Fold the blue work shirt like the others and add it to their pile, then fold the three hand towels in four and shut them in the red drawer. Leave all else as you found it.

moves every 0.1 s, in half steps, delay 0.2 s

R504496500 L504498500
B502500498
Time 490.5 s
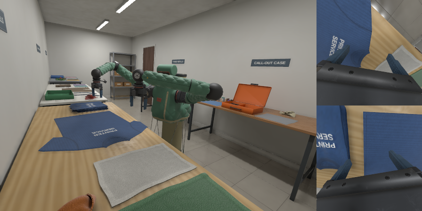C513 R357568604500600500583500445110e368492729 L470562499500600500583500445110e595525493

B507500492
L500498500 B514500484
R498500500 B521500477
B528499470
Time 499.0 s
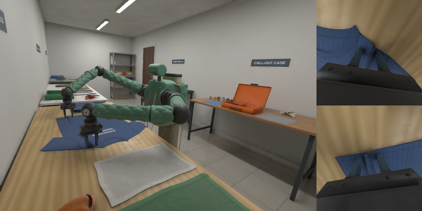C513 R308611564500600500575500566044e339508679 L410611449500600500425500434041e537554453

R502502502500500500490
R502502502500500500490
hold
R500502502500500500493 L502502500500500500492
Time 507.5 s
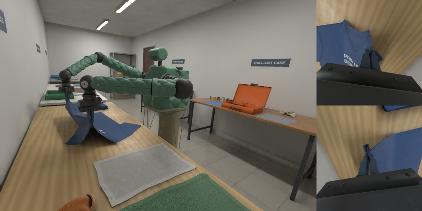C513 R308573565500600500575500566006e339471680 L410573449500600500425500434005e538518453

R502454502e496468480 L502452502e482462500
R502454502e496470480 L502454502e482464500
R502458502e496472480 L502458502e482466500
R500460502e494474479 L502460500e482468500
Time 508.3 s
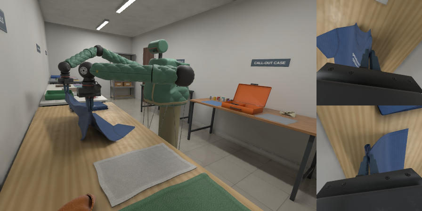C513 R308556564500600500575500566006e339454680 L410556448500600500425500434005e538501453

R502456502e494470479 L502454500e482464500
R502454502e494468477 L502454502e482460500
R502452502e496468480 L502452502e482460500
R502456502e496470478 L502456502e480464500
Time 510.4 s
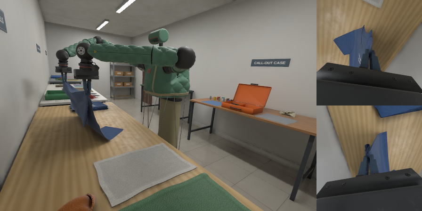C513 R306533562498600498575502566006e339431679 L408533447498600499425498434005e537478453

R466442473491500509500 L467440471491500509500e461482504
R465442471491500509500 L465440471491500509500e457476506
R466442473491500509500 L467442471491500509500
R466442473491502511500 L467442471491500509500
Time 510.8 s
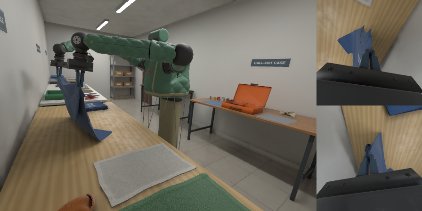C513 R299522556492599492574511566006e340428678 L401522440491599493425489434005e533474454

R466440473491502511500 L467440471491500511500
R466440473493500509500 L468440473491500511500
R466440473493500509500 L469440471491498509500
R467440471491500511500 L466440473491500509500
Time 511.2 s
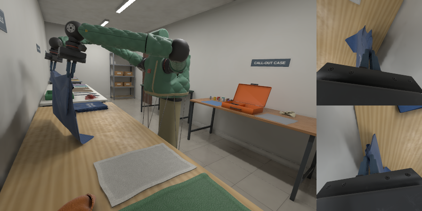C513 R292512550485598487574520565006e342425675 L394512434486598488426481435005e528469455

R467440471491500511500 L466442473491500509500e453482510
R466442473491500509500 L469442471491500509500e455482510
R466442473491500509500 L467438471489500511500e451480511
R466442475491500511500 L467440471491500511500
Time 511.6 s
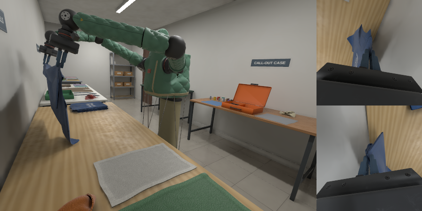C513 R283498543478596481572529563006e343422672 L386498427478596481428471437005e523465456

R470442475491500511500e492524459 L470444473491500509500
R470444475491500509500e486534460 L472444475491500507500
R477462484493500505500e485536462 L480458482493500505500
R485472491495500506500e489530465 L485472491495500506500
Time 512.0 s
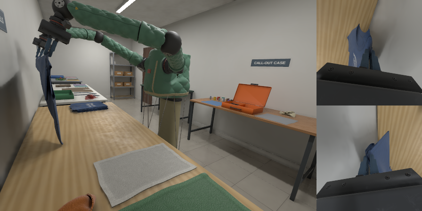C513 R276486536471592475569538561006e344422668 L379487420471593475431462439005e518460458

L494484497
R500492502
hold
hold
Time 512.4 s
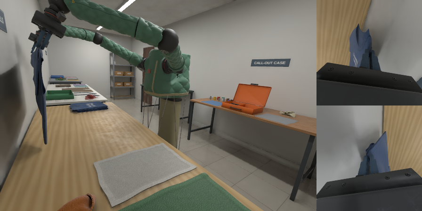C513 R272481533469591472568542560006e343425667 L375481417469591472432458440005e515458459

hold
hold
hold
L502496502
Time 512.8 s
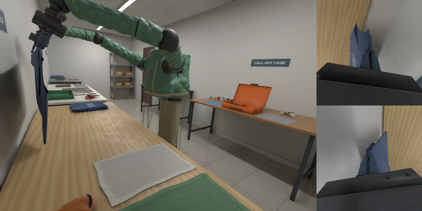C513 R272481534468591472568542560006e343425667 L375481417468591472432458440005e515458459

hold
hold
hold
hold
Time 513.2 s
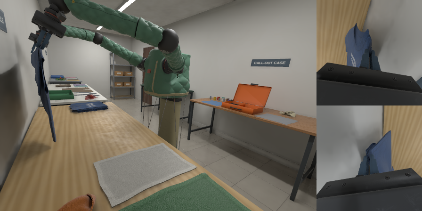C513 R272481533468591472568542560006e343425667 L375481417468591472432458440005e515458459

hold
hold
hold
L502496502
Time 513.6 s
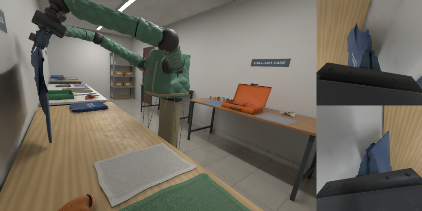C513 R272481534468591472568542560006e343425667 L375481417468591472432458440005e515458459

hold
hold
hold
hold
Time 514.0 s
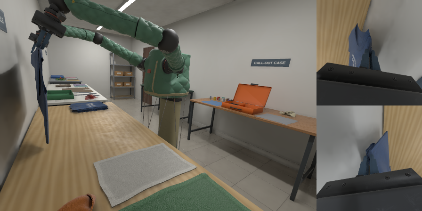C513 R272481534468591472568542560006e343425667 L375481417468591472432458440005e515458459

hold
hold
hold
hold
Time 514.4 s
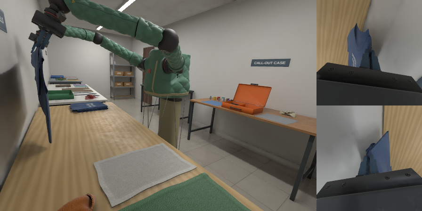C513 R272481534468591472568542560006e343425667 L375481417468591472432458440005e515458459

hold
hold
hold
hold
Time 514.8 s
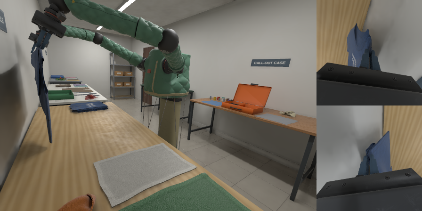C513 R272481534468591472568542560006e343425667 L375481417468591472432458440005e515458459

hold
hold
hold
hold
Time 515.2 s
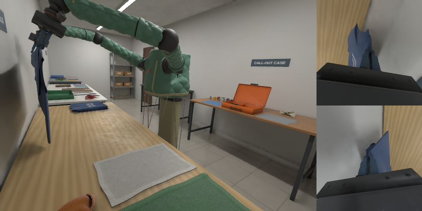C513 R272481534468591472568542560006e343425667 L375481417468591472432458440005e515458459

R507504507 L507504507
R515512513 L515514513
R524528522 L524528520
R533540529 L531540529
R539548534 L539548534
R541550536 L541550536
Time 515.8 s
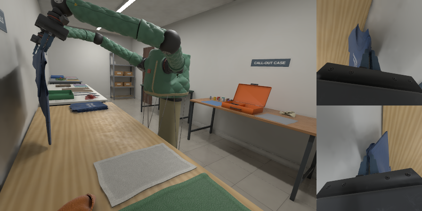C513 R275484536468591472568542560006e342425670 L377484419468591472432458440005e518460458

R539550536 L541548536e527524493
R541552538 L541552536
R541550538 L541550538500500500500
R541550538 L541550536
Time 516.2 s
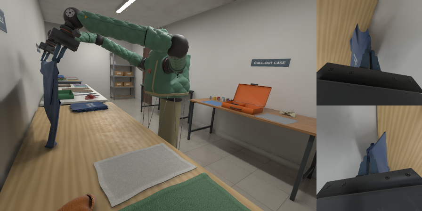C513 R282494542468590472568543560006e341426679 L384494425468591472432458440005e529465455

R543550536 L541550538
R541550538e489526513 L541550536500500500500
R541550538500500502500 L543550536
R541550538 L541550538e522520498
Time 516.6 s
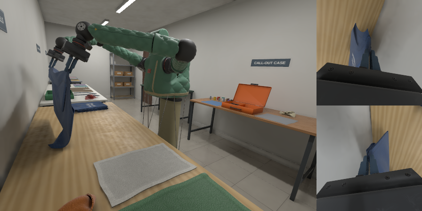C513 R291507550468590472568543560006e341427687 L394507434468590472432457440005e538470454

R543550538498500500500 L541552538500500502500
R541552538 L541550538
R541550536 L541550536
R541550536 L541548536
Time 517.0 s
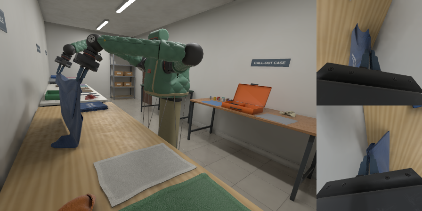C513 R300518557467590471567544560006e340431694 L402518441467590471433457440005e547474453

R541550536 L541550536498500500500
R541548536500500502500e491524507 L541550536
R541550538e489528507 L541552538
R541552538e492522503 L541550538
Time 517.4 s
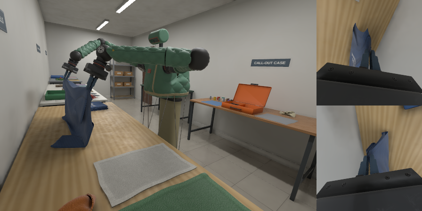C513 R308529565467590471568544559006e340433699 L410529448467590471433456440005e555479454

R541552538e499496490 L541548536
R541552538e501490486 L541552536
R541546536 L541548536
R541548536 L541550536
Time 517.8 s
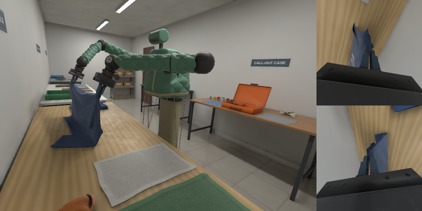C513 R316539571467590471567544559006e339436703 L418539455467590470433455441005e563484454

R541550538 L541548536e516516504
R541552538498500502500e493514491 L541550538e518516504
R541552538e496500480 L541550538498500502500e516520504
R539550536 L539550536e518522504
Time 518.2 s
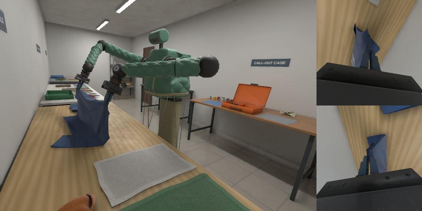C513 R325552579467590471567544559006e339438706 L427552463467590471433456441005e569487456

R541550536 L541552536e518522504
R541550538e491518485 L541550536e514522505
R541550538e493504473 L541550538e514520503
R541550536e490518479 L541550536
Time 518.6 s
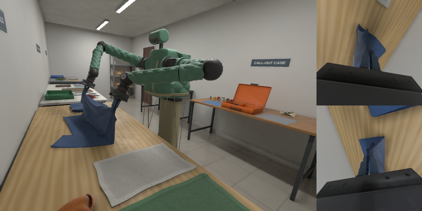C513 R333563587466589470567546559006e338441707 L436563471466589470433454441005e575491457

R541550536e490526483 L541550536
R541554538e491518473 L541550538
R541552538e488522479 L541550538
R541550536500500502500e485534487 L541550536500500502500
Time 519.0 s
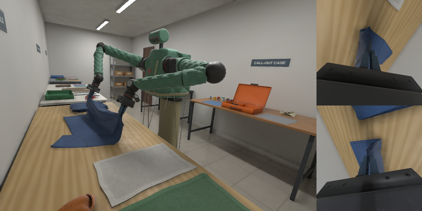C513 R341573593466589470567545559006e337444705 L443573477466589470433454441005e580495458

R541550538e489530473 L541552536
R541552538e489528469 L541552538
R539550536498500500500e489528473 L541550536498500500500
R541550536e489528467 L541550536
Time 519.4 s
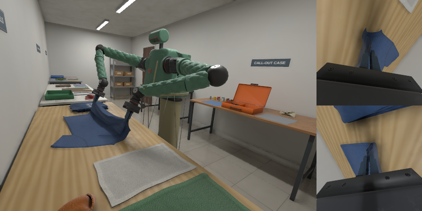C513 R350586602465589470566546559006e335449703 L453586486465589470434454441005e585500460

R543550538e488520459 L543550538
R541546538e491504429 L541546538
R539542536e494480391 L539542536
R535536531e504466352 L535536531
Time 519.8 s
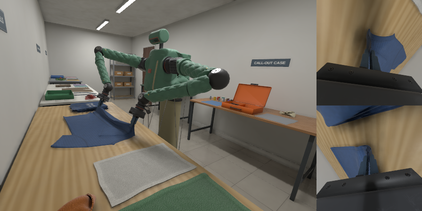C513 R359597609465588469567547558006e333455698 L461597493465588469434453441005e588504462

R530528527e510464348 L530530525
R520516520e514470379 L522520520
R511508513e512484421 L513510513
R505502509e506492460
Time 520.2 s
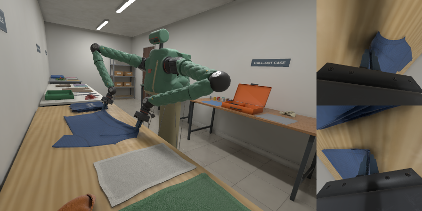C513 R366605616465588469566547558006e333450674 L468605500465589469434453441005e590507463

L502496504
R500498504
hold
hold
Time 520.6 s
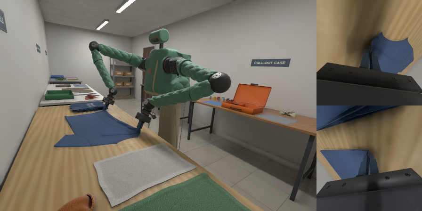C513 R368606617465589469567547558006e334447665 L470607501465589469434453441005e591508464

hold
hold
L502498502
hold
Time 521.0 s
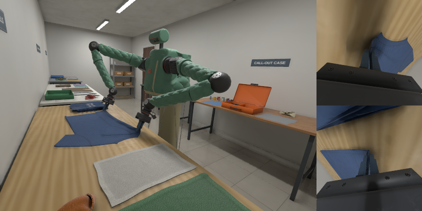C513 R368606617465589469566546559006e334447664 L470607501465589469434454441005e591508464

hold
R502498504500500500518 L500498502500500500519
hold
R500498502
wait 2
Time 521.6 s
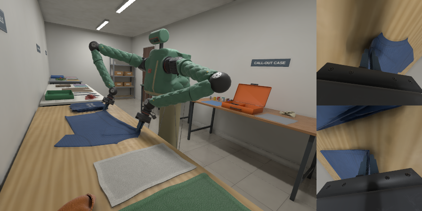C513 R368606617465589469567546559010e334447664 L470607501465589469434454441017e591508464

R499494508e499498508 L506492499
R496488516e500498526 L515484493
R492472525502500498500e500484564 L527468487502500498500
R485454535504500496512e507468595 L536452481504500496512
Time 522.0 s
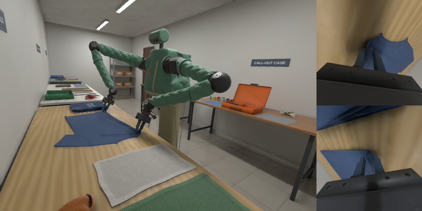C513 R368606617465589469566546559024e334447665 L470607501465589469434454441024e592508464

R479440530507502493500e517448596 L532438477507500493500
R478436516509502489517e526432563 L516436477509500489512
R473442493511500487500e528424523 L491440473511500487500
R464452475513500487503e527432487 L467450469513500485500
